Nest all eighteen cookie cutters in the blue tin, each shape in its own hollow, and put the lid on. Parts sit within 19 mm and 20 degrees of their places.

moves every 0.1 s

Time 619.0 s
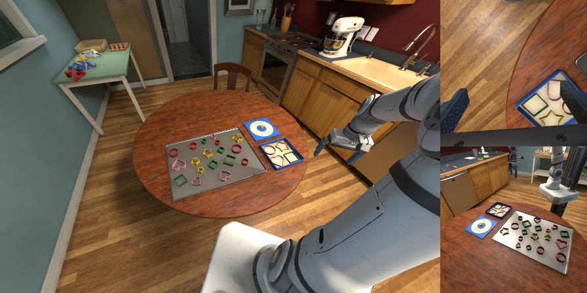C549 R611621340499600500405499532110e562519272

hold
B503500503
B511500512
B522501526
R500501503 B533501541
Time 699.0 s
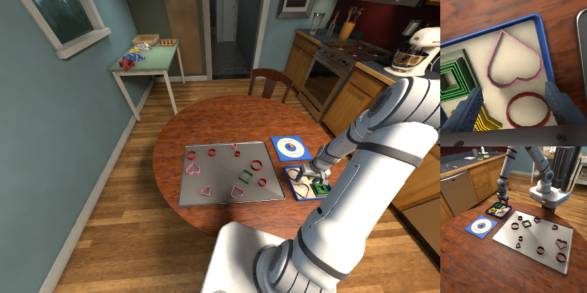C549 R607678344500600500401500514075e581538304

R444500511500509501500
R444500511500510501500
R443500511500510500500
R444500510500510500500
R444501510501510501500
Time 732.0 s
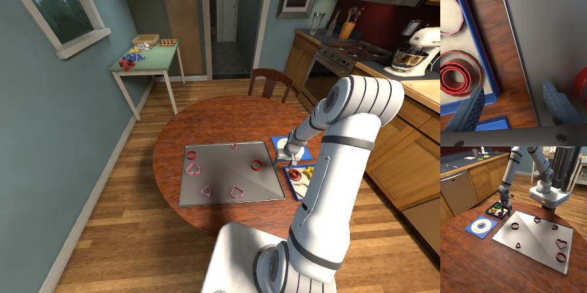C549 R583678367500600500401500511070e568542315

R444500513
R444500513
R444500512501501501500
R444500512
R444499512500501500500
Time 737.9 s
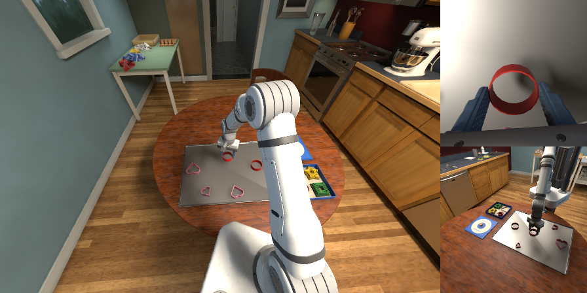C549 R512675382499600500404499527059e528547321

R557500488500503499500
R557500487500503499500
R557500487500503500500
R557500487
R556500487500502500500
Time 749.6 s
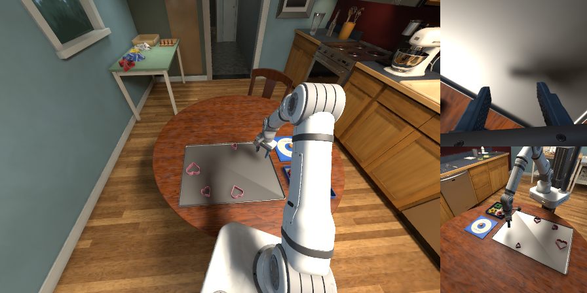C549 R559678391500600500431500573055e553551327

R452502530
R451504530500500500496
R451506530
R453508529
R457508526
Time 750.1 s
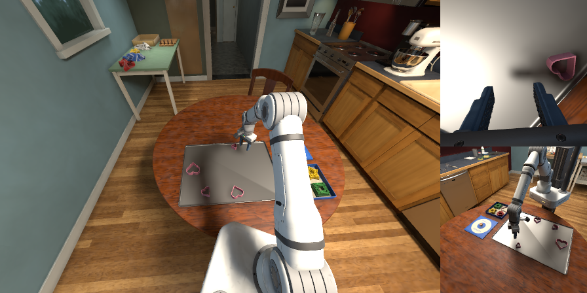C549 R534681406500600500432500573047e540561335

R463508523501501500500
R473506517
R483503510501500501497
R492501504500500501500
R497500501
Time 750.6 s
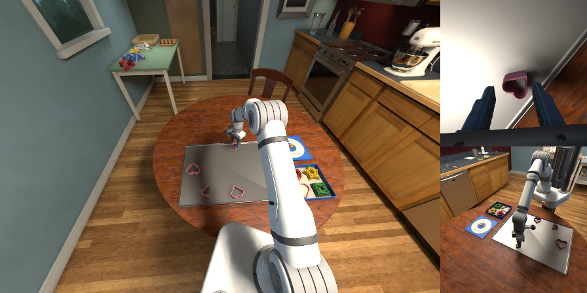C549 R522683413500600500432500573044e533569338

hold
hold
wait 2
R500505500
R501511501500500500496
R500514501
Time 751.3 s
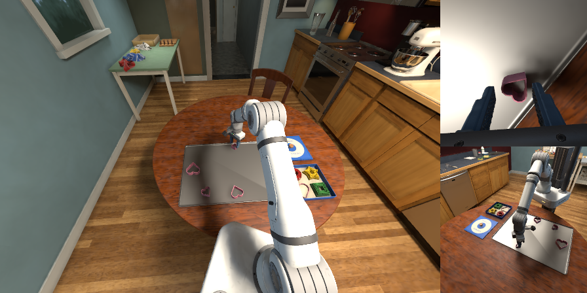C549 R522685414500600500432500573044e533571339

R500512501
R500507500
R500502500501501500496
hold
R500499499500500500496
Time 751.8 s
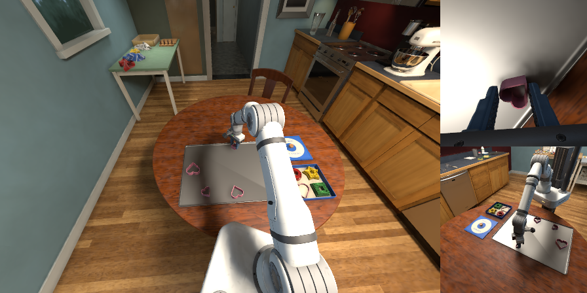C549 R522689414500600501433499574036e533573340

hold
R500500500500500500496
R500500500500500500500
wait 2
R500494500
R500487499499500499500
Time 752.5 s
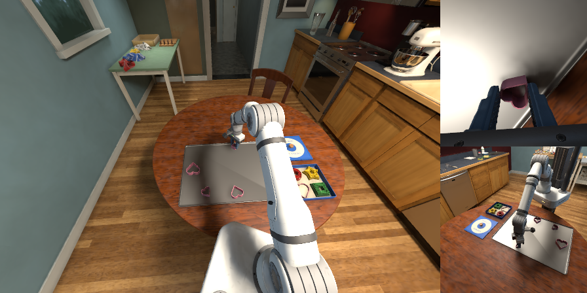C549 R522688413500600500433500574033e533572340

R501475499499499499500
R504468496500496500500
R511469491500490500500
R519478483500485500500
R528489475499481500500
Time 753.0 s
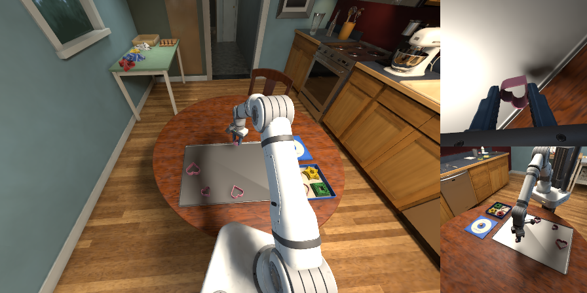C549 R526675410500600500424500565033e536562335

R535496469499480500500
R540499465499480500500
R541500464500481500500
R541500464500481500500
R541500464500481500500
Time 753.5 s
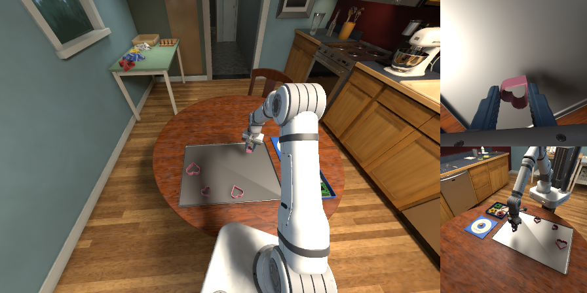C549 R545674394500600500407500536033e546550326

R541500464499480499500
R541500463499480499500
R541500463499480500500
R541500464500481500500
R541500464500481500500
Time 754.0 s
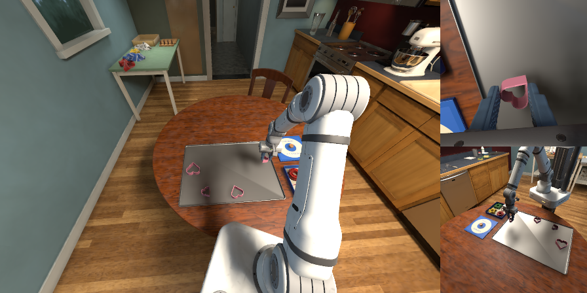C549 R566674376500600500400500502033e557542318

R541500464500480499500
R542500464499480499500
R542500464499480500500
R541501464500481500500
R541503464500481500500
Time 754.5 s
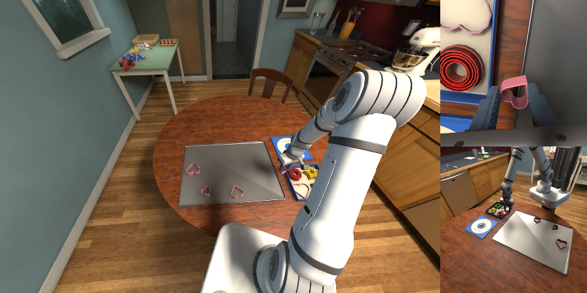C549 R587674358500600500405500468033e569538309

R541505464500480499500
R540507464499480499500
R537507467499480499500
R532507472500481500500
R523505480500483500500
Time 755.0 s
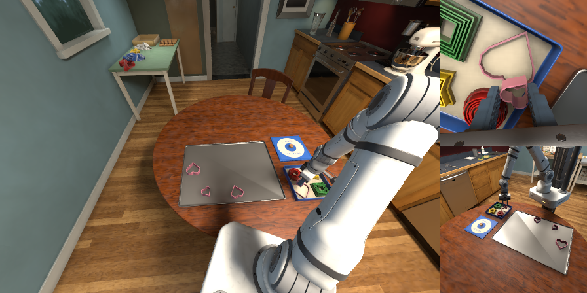C549 R607678341500600500421500438033e581537302

R514503488500487500500
R506501494499492499500
hold
hold
hold
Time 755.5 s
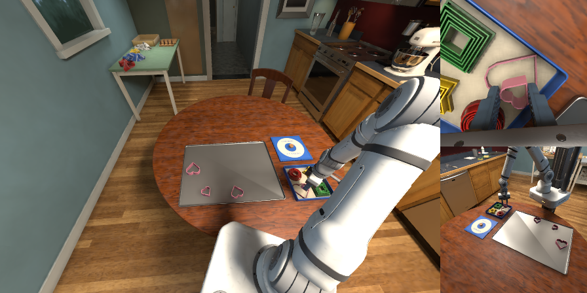C549 R611678338501600500430500429033e584538301

R500507500
R500514501501500501500
R499519501
R500519500
R499516500
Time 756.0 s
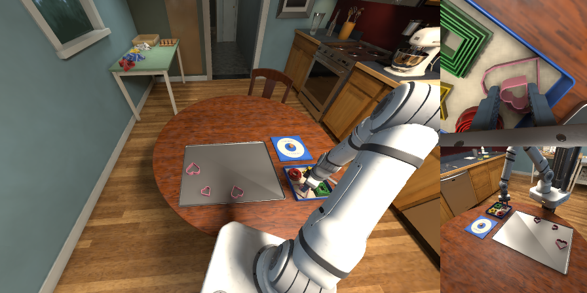C549 R610685338500600501430500429033e587542305

R500512500500500500510
R500506500500500500508
hold
hold
hold
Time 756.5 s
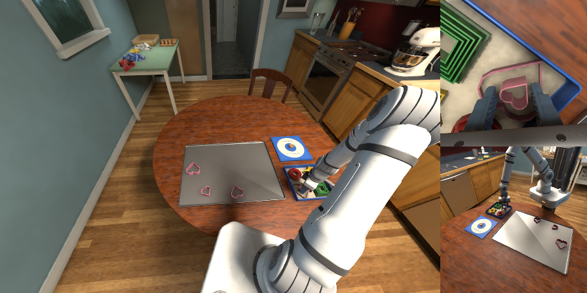C549 R611688338500600500430500429041e588544307

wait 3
R500494500
R499487500499500500500
R497478499499502500500
R493474499500505500519
R483479499500512500500
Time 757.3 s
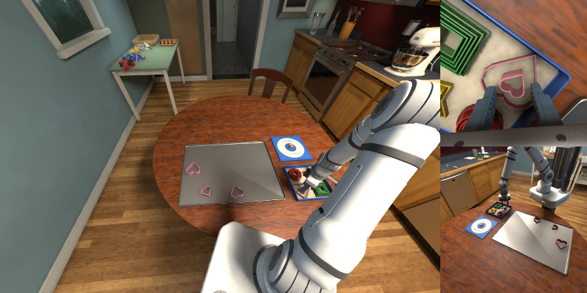C549 R609681338500600500428500431041e584539303

R471487499500517500500
R456495499500520500500
R447498499500520500500
R441500498500520500500
R440500499500520500500
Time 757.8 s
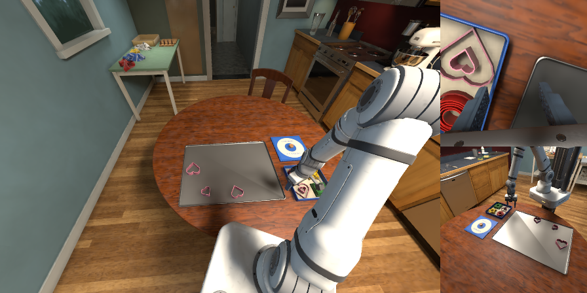C549 R588677337500600500409500458060e571533302

R439500498500521501500
R439500498500521501500
R440500498500521501500
R439500499500520500500
R439500499500520500500
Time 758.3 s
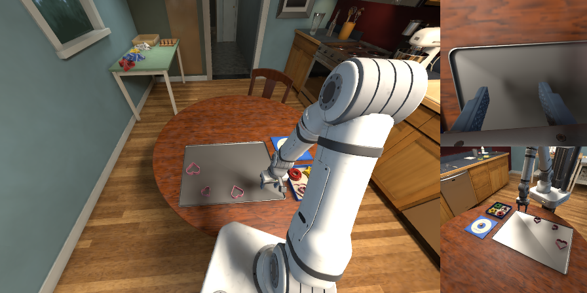C549 R557677335500600499400500493060e553531304

R439500499501520501500
R439500498501521501500
R439500498500521501500
R439500499500521501500
R439501499500520501500
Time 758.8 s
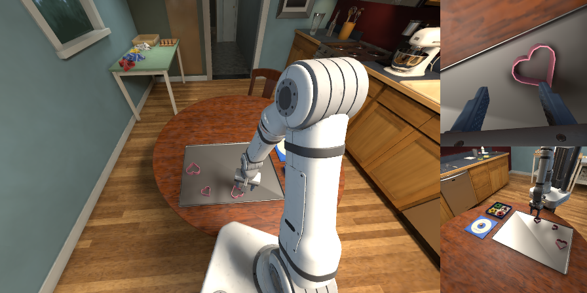C549 R527677334501600500404501528060e534531303

R439502499500520501500
R438504499500521501500
R439507499500521501500
R440509499500520501500
R444509499500520501500
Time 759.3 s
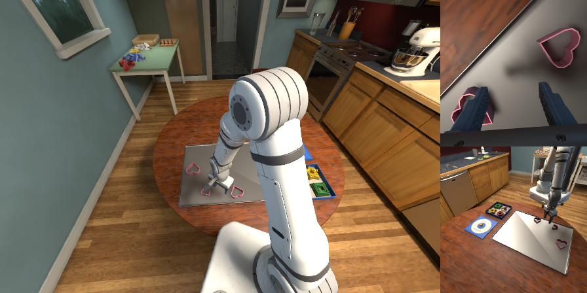C549 R497680333500600500420500560060e516535302

R452508499500520501500
R465505500500518501500
R478504500500514501500
R490501500500508500500
R497501500500503500500
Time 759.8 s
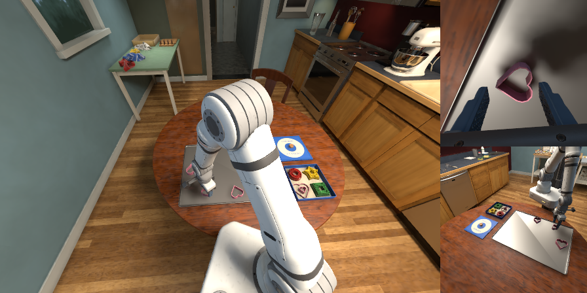C549 R481683332500600500439500579060e506539301

hold
hold
hold
R501505500
R501511500500500500496
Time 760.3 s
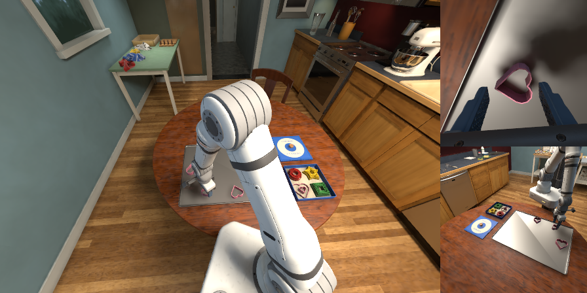C549 R481684332500600500439500579060e506540302

R500514500
R500512501
R500508500
R500503500500500500496
hold
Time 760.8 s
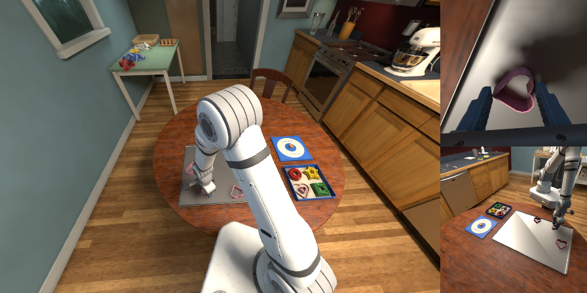C549 R481688332500600500439500579052e503543305

R500499500500500500496
hold
R500500500500500500496
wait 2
R500494500
R501486500
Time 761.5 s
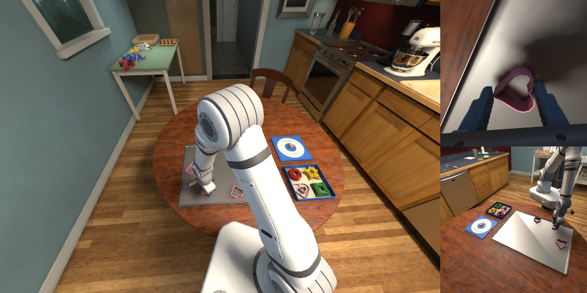C549 R481687332500600500439500579049e504543304

R502475500
R505468500500502500500
R514471500500504500500
R526480500500506500500
R541490501500506500500
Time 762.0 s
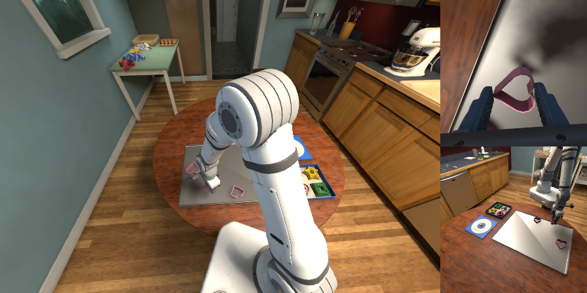C549 R488675333500600500444500583049e512534297

R551496502500507500500
R558500501500507500500
R560501501500507499500
R561500501500507499500
R561500502500507499500
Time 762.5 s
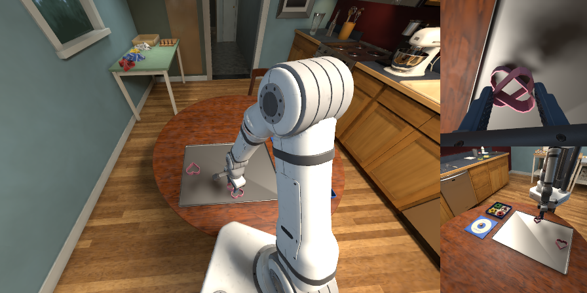C549 R517674334499600500454500589049e528530299

R561500502500507500500
R561500502500507499500
R561500501500507499500
R561500501500507499500
R561500502500507499500
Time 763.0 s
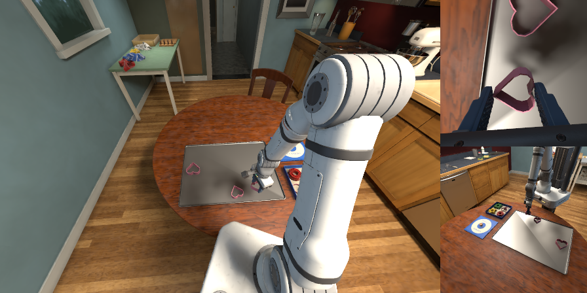C549 R548674335499600500466500594049e546529300

R562500502500506499500
R562500502500506499500
R562500501500507499500
R561501502500507499500
R561503502500507499500
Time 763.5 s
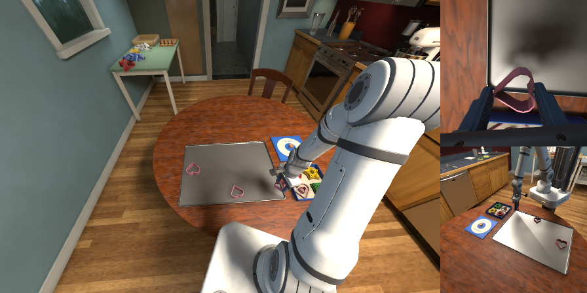C549 R579675336499600500477500597049e564530300

R562505502500507499500
R561507502500507499500
R556508502500507500500
R548507502500507499500
R535505502500506499500
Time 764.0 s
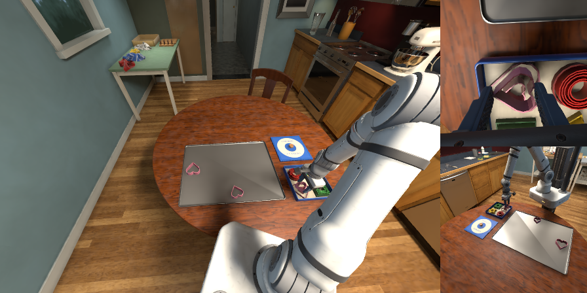C549 R606678337500600500489500599049e580536301

R522503501500504499500
R510501501500502500500
hold
R500500500
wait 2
R499504500
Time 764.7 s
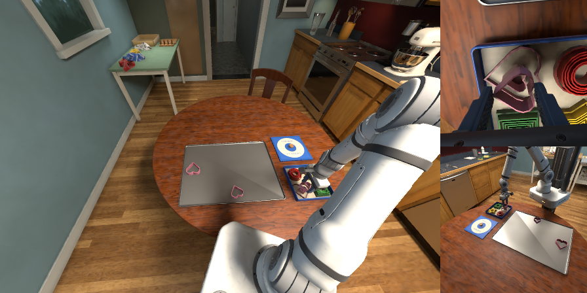C549 R610679337500600500492500600049e584537301

R499508500
R499512501
R500513501
R500515500
R500515500
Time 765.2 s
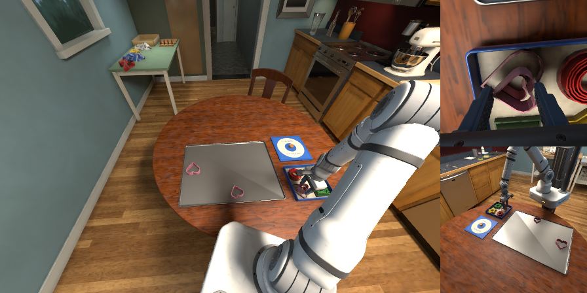C549 R609685337500600500492500600049e586541304

R500512500
R500509500500501500510
R500504500500501500508
hold
hold
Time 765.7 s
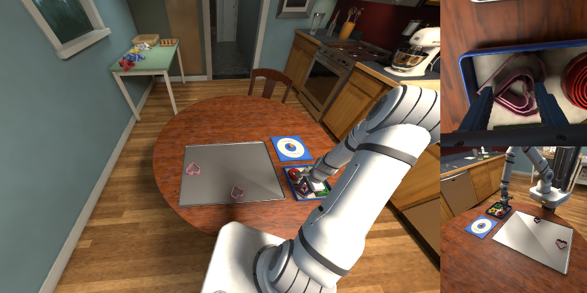C549 R609688337500600500493500600049e588544307

hold
hold
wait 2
R500494500500500499500
R500488500
R497479499500501499500
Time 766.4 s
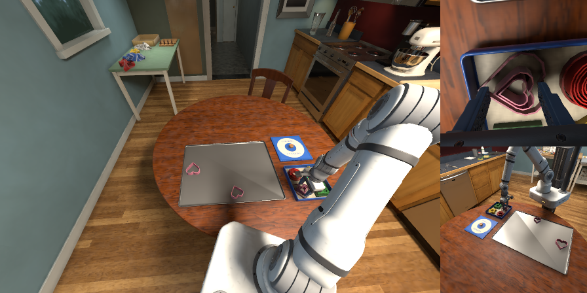C549 R609686337500600500493500600057e587542306

R494474499500502500513
R483478499500505500500
R471487499500508500500
R457495499500509500500
R449498499500509500500
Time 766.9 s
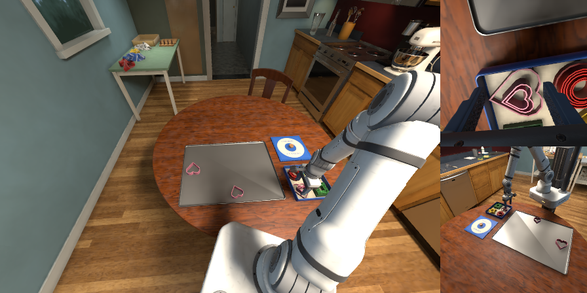C549 R598678337501600500503500600070e577535301

R443500498500509500500
R442500498500510501500
R441500498500510501500
R442500498500509501500
R441500498500509500500
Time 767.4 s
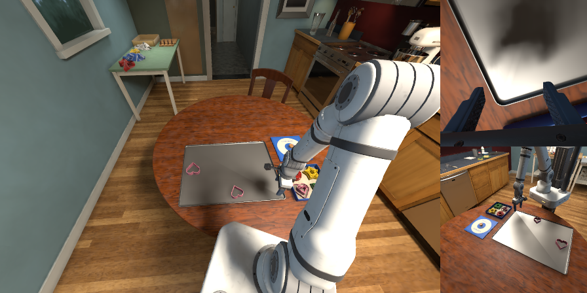C549 R570678335501600500519500598070e561531303

R441501498500509500500
R441502498500509501500
R441505498500510501500
R441507499500510501500
R442509499501509501500
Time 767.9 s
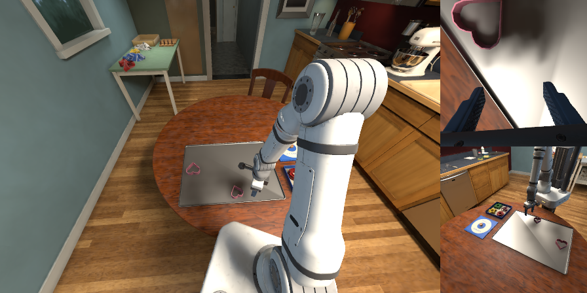C549 R540679334501600499535500594070e542532305

R447509499501509501500
R454508498500509501500
R466506500500508501500
R479504500500507501500
R490501500
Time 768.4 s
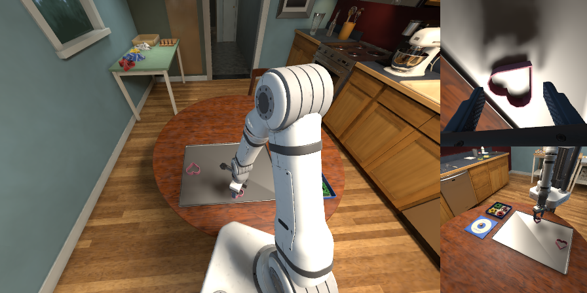C549 R520683333501600500548500588070e528535307

R497500500
R500500500500500500500
hold
hold
hold
